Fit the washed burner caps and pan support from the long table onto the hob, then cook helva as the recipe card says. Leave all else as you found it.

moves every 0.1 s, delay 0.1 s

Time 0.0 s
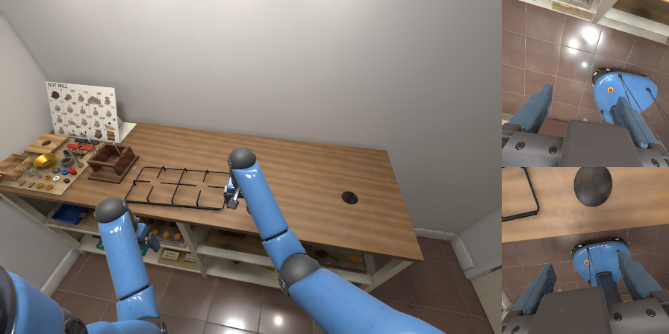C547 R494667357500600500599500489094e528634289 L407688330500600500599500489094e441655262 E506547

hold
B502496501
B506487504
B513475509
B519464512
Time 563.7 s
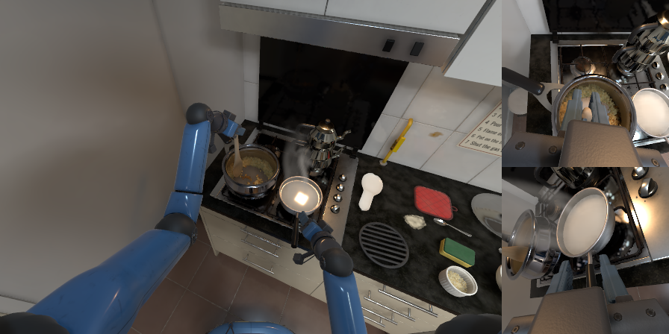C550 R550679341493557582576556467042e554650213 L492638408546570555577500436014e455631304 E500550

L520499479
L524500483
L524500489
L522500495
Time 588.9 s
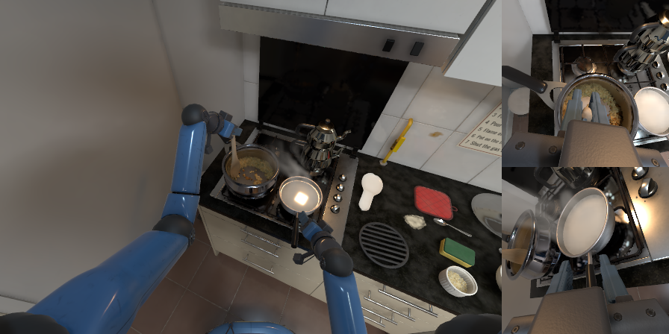C550 R549679341493557582576556467042e554650213 L488638411546569555577500436014e453630306 E500550

hold
hold
hold
hold
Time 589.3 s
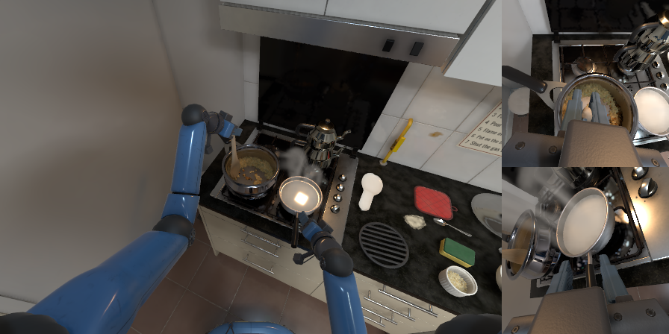C550 R549679341493557582576556467042e554650213 L488638410546569555577500436014e453630305 E500550

hold
hold
hold
hold
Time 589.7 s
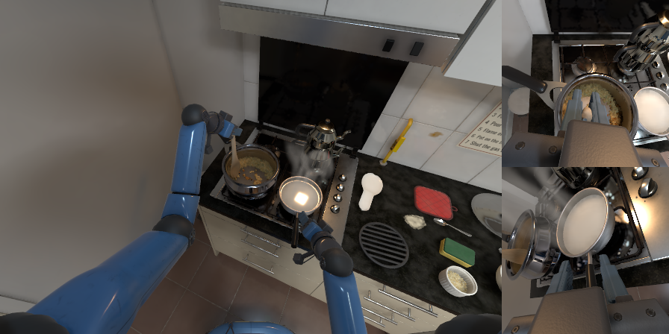C550 R549679341493557582576556467042e554650213 L488638410546569555577500436014e453630306 E500550

L506499485
L513499471501500499500
L521500467
L527499470
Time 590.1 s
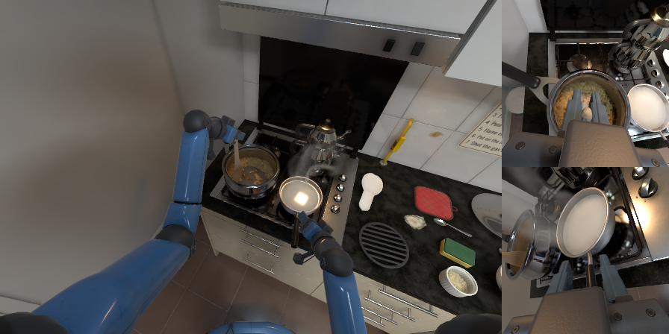C550 R550679341493557582576556467042e554650213 L494638401547568556577500436014e455636298 E500550

L532499476
L534501482
L535501490
L534500498
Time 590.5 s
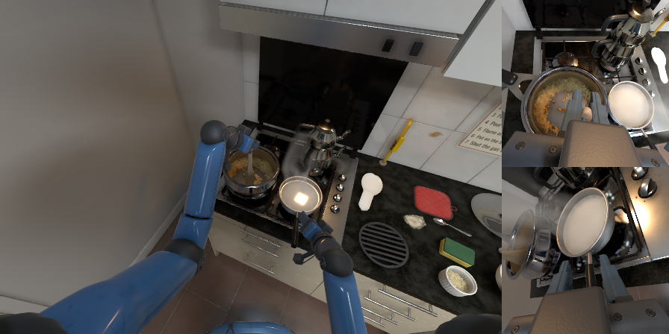C550 R549679341493557582576556467042e554650213 L508638393547568556577500436014e461638294 E500550

L531499506
L527499513
L520500520
L512499525
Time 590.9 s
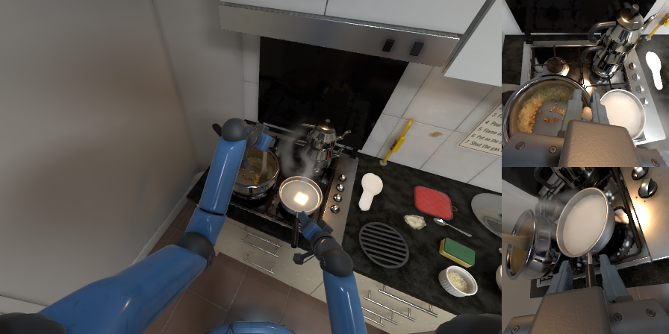C550 R549679341493557582576556467042e554650213 L521638400547568556577500436014e467633299 E500550

L503499529
L495499533
L486500533
L479499531
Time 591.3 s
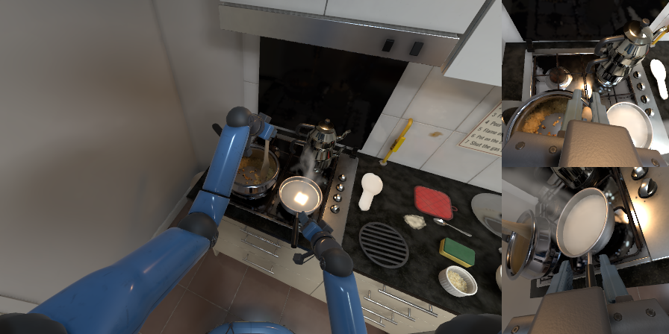C550 R549679341493557582576556467042e554650213 L519638412547568556577500436014e467625308 E500550

L473499527
L469499523
L466499516
L465499509
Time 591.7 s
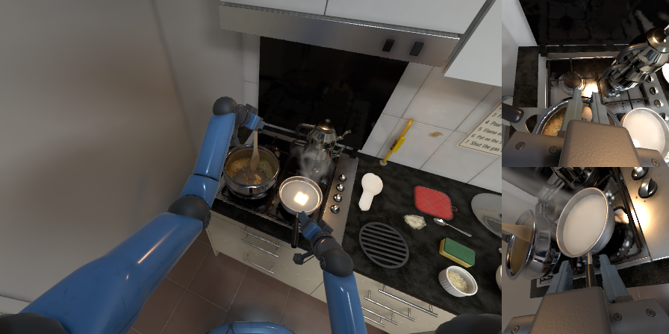C550 R549679341493557582576556467042e554650213 L506637422547568556577500436014e462619314 E500550

L467500500
L471500492
L477499485
L484499479
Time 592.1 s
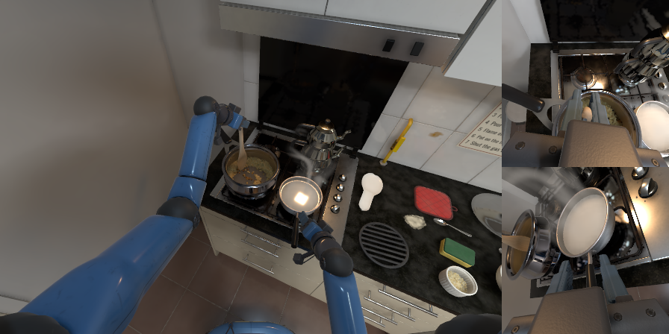C550 R550679341493557582576556467042e554650213 L493638419547568556577500436014e455624311 E500550

L493500475
L501500473
L509500473
L515500474
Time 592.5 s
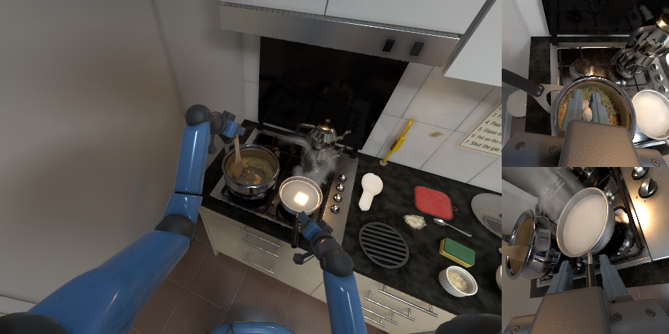C550 R550679341493557582576556467042e554650213 L493638408547568556577500436014e455632304 E500550

L520500478
L523499483
L523500489
L522500495
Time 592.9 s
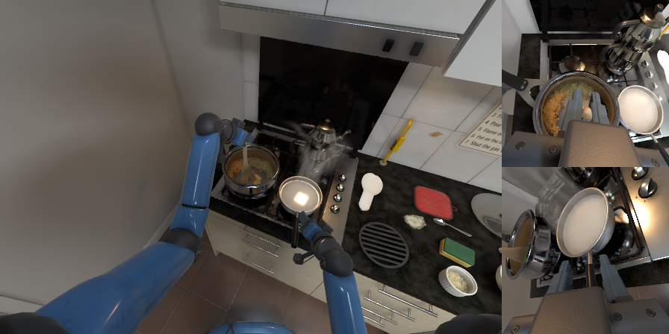C550 R549679341493557582576556467042e554650213 L502638400547568556577500436014e459635299 E500550

L520500501
L516499506
L511499508
L507499510
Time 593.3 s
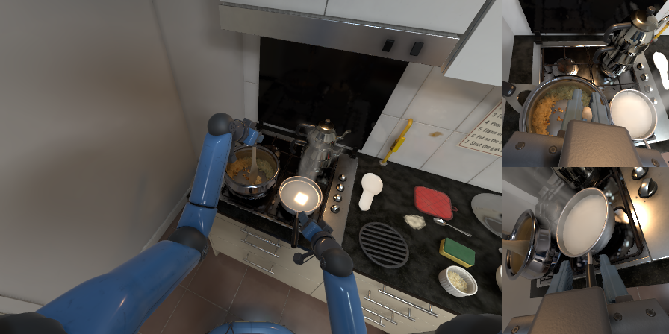C550 R549679341493557582576556467042e554650213 L509637402547568556577500436014e462633300 E500550

L503500510
L501499510
L499500510
L498499511
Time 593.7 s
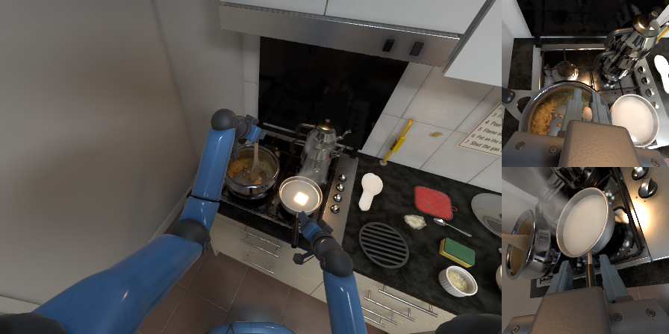C550 R549679341493557582576556467042e554650213 L510638407547568556577500436014e463630304 E500550

L497499511
L496500511
L493499512
L490499512
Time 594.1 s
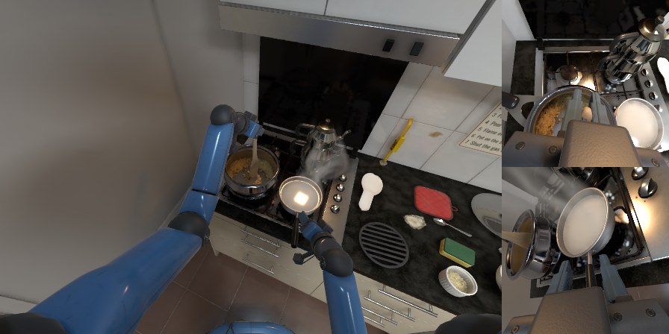C550 R549679341493557582576556467042e554650213 L508638412547568556577500436014e462627307 E500550

L486500512
L483499511
L480499507
L478500503
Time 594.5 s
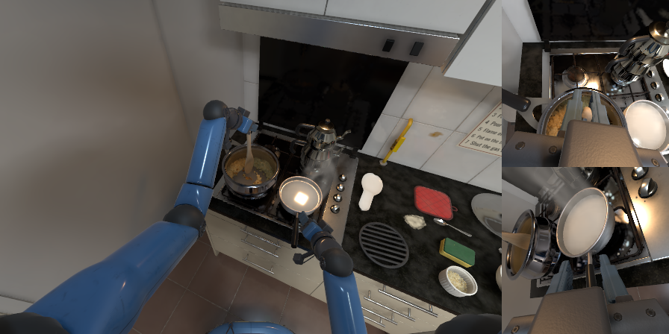C550 R549679341493557582576556467042e554650213 L501638417547568556577500436014e459625310 E500550

L479500497
L481499491
L485499484
L491500479
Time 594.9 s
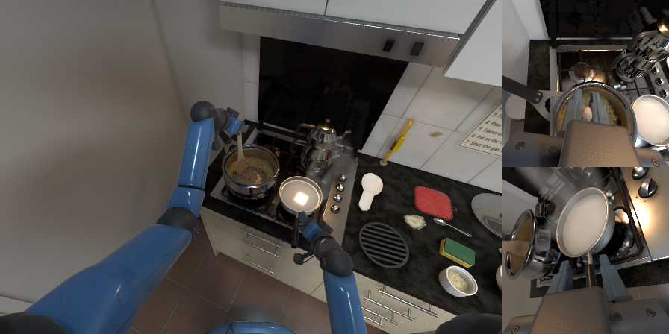C550 R549679341493557582576556467042e554650213 L493637413547568556577500436014e455628307 E500550

L498500474
L506500472
L515500471
L522500472
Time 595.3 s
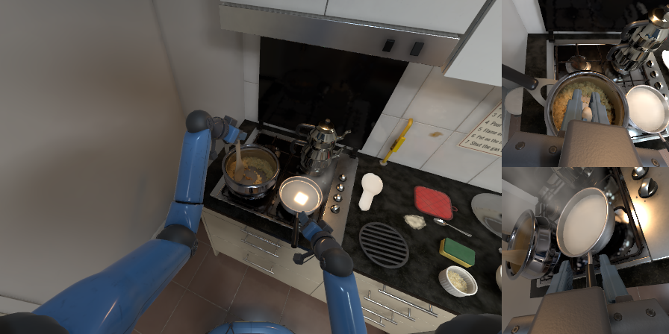C550 R550679341493557582576556467042e554650213 L495638401547568556577500436014e456636299 E500550

L528499477
L532499482
L534500489
L534500496
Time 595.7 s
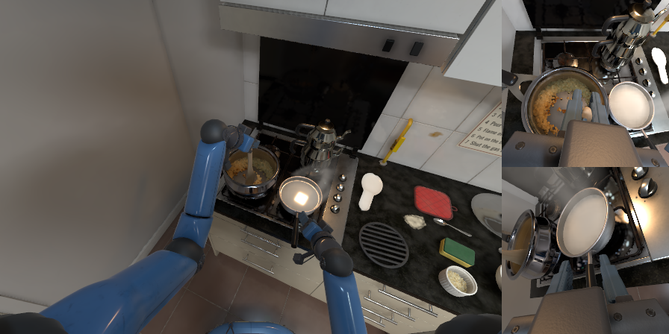C550 R549679341493557582576556467042e554650213 L510638393547568556577500436014e461638294 E500550

L531500505
L526500512
L520499519
L513499525
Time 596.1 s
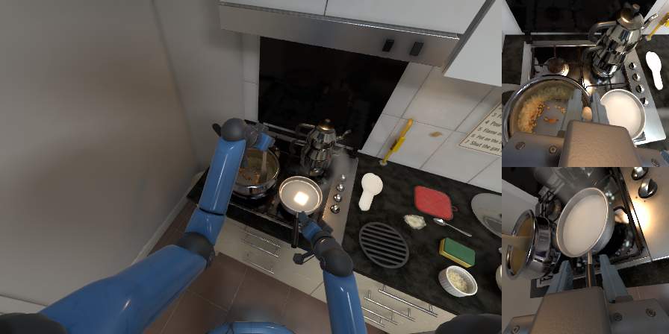C550 R549679341493557582576556467042e554650213 L520638398547568556577500436014e467633298 E500550

L504499530
L496499532
L486499533
L479500532
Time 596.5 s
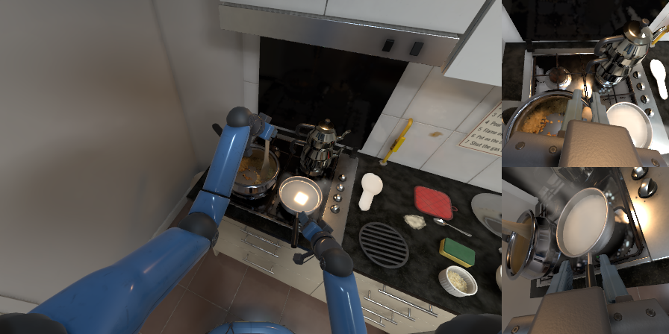C550 R549679341493557582576556467042e554650213 L519638412547568556577500436014e467625308 E500550

L472500528
L468499523
L465499517
L465499510
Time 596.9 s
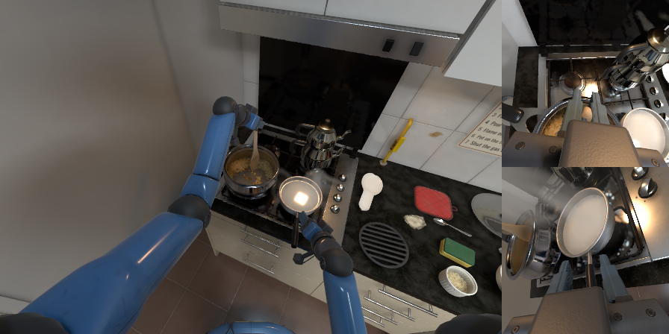C550 R549679341493557582576556467042e554650213 L506638422547568556577500436014e462619314 E500550

L466500502
L468499494
L473499486
L480499480
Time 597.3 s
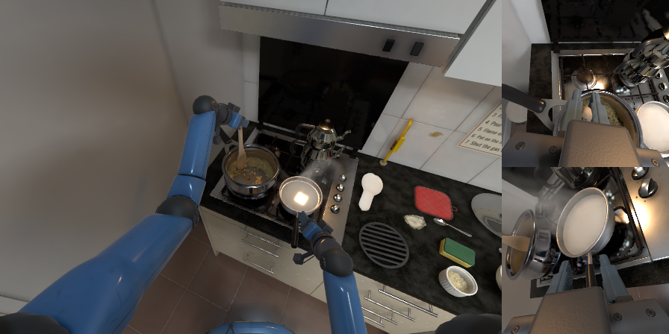C550 R549679341493557582576556467042e554650213 L492637420547568556577500436014e455623312 E500550

L488500474
L495500472
L498500482
L500500494
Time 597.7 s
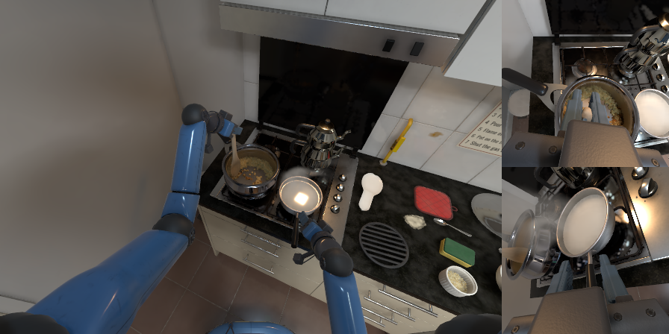C550 R549679341493557582576556467042e554650213 L488637411547568556577500436014e453631305 E500550

hold
hold
hold
hold
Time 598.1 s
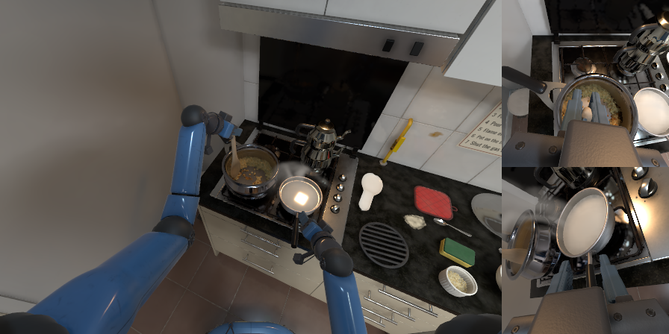C550 R549679341493557582576556467042e554650213 L488638410547568556577500436014e453631305 E500550

hold
hold
hold
hold
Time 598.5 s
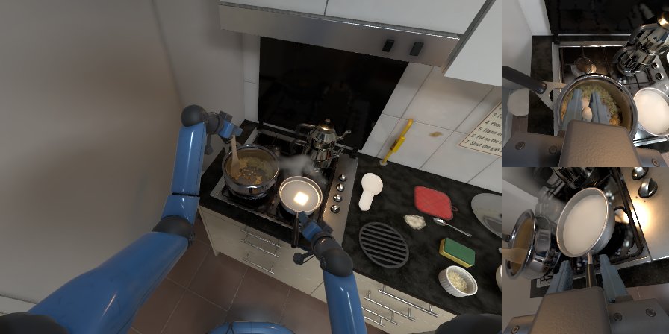C550 R549679341493557582576556467042e554650213 L489638410547568556577500436014e453631305 E500550

hold
hold
L506499485
L513499471
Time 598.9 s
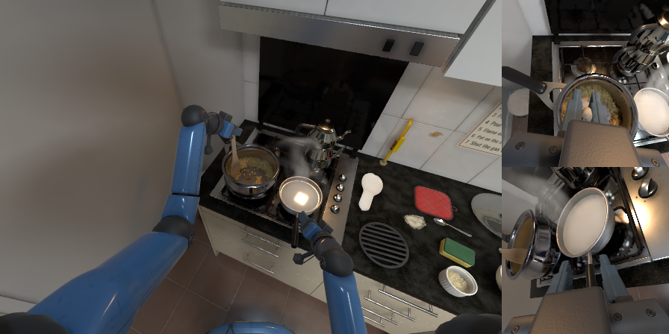C550 R549679341493557582576556467042e554650213 L489638408547568556577500436014e453632303 E500550

L521500467
L527499470
L531499476
L534500482
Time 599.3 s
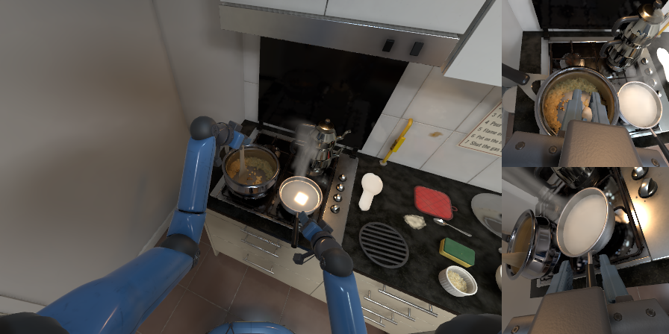C550 R549679341493557582576556467042e554650214 L500637396547568556577500436014e458638296 E500550

L535501490
L534501498
L531500506
L527499513
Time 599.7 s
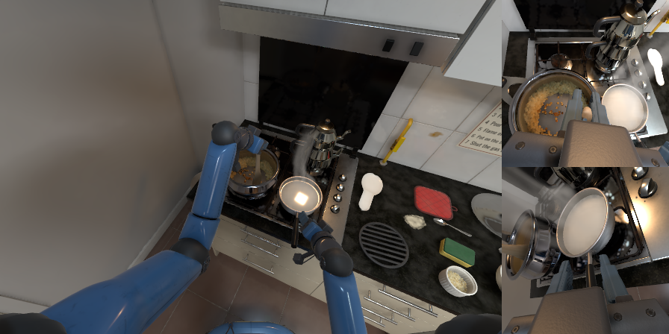C550 R549679341493557582576556467042e554650213 L515638394547568556577500436014e464637295 E500550

L520499520
L513499525
L504499530
L495499533
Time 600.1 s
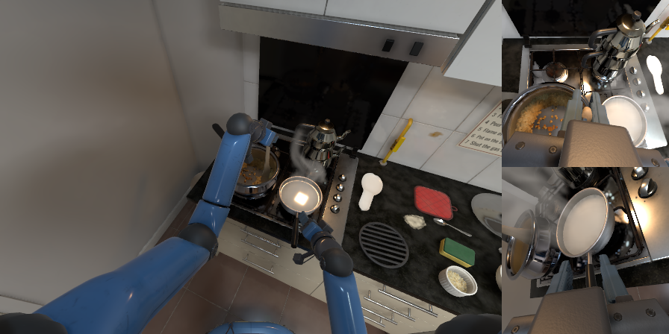C550 R549679341493557582576556467042e554650213 L521638404547568556577500436014e468629303 E500550

L486499533
L479499531
L472499527
L468499523
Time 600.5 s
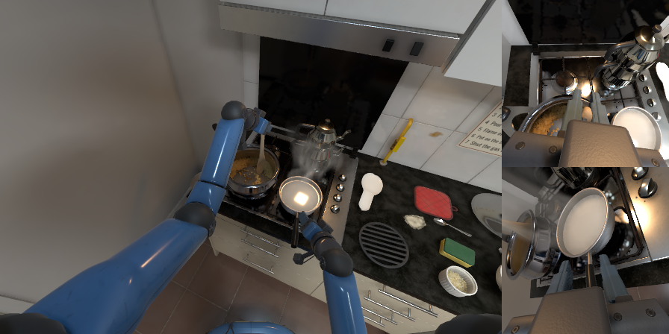C550 R549679341493557582576556467042e554650213 L513638418547568556577500436014e465621312 E500550

L466499516
L466499509
L467500500
L471500492
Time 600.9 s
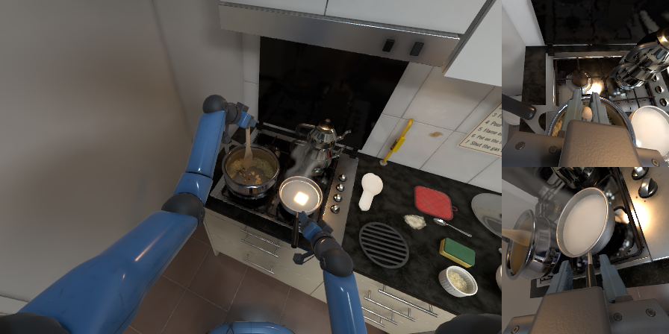C550 R549679341493557582576556467042e554650213 L499638422547568556577500436014e458620314 E500550

L477500485
L484499479
L492499475
L501500472
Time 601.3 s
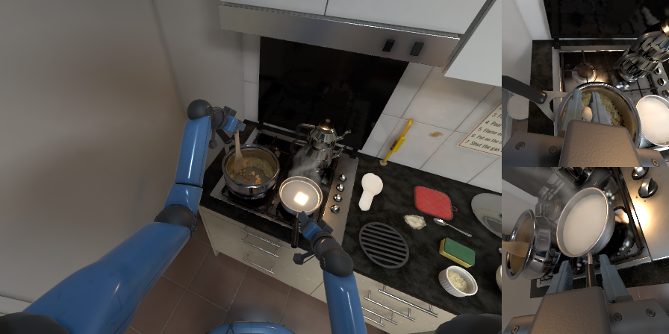C550 R550679341493557582576556467042e554650213 L491637414547568556577500436014e454628308 E500550

L509500472
L515500474
L520500478
L524500483
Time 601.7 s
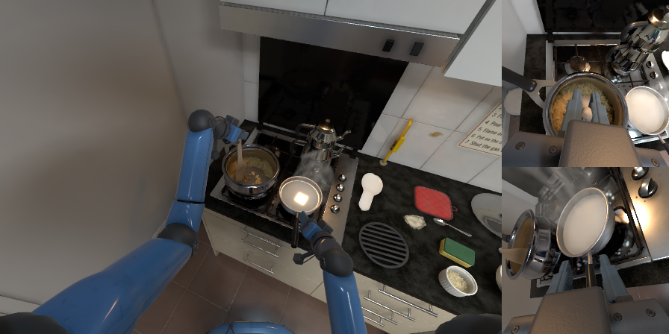C550 R549679341493557582576556467042e554650213 L497638403547568556577500436014e456634300 E500550

L524499490
L522500496
L519500501
L515500505
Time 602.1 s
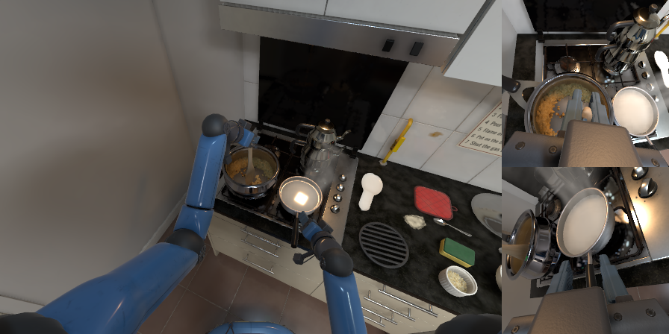C550 R549679341493557582576556467042e554650213 L506638400547568556577500436014e461635299 E500550

L511499508
L507499510
L504499510
L501499510
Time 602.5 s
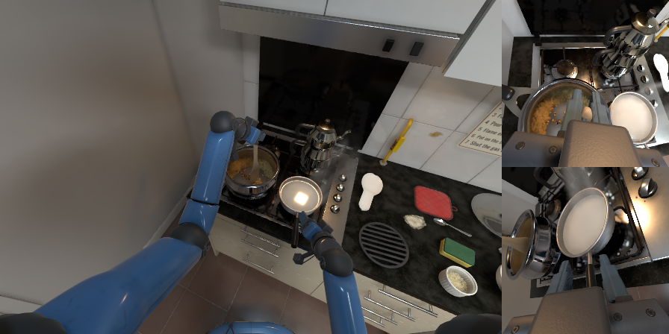C550 R549679341493557582576556467042e554650213 L510637405547568556577500436014e463632302 E500550

L499500510
L498499510
L497499511
L495500511
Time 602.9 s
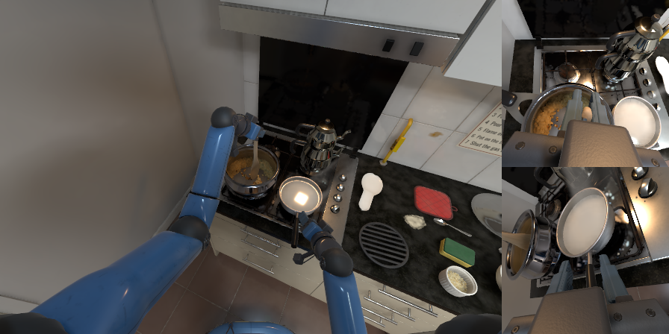C550 R549679341493557582576556467042e554650213 L509638409547568556577500436014e463629305 E500550

L493499512
L490499513
L487500512
L483500510
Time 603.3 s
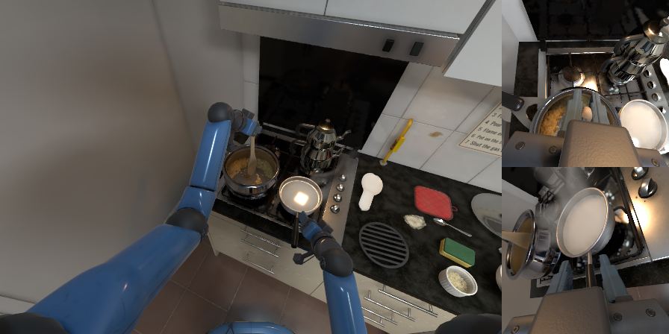C550 R549679341493557582576556467042e554650213 L505638415547568556577500436014e461625309 E500550

L480500507
L478499503
L479499497
L481500492
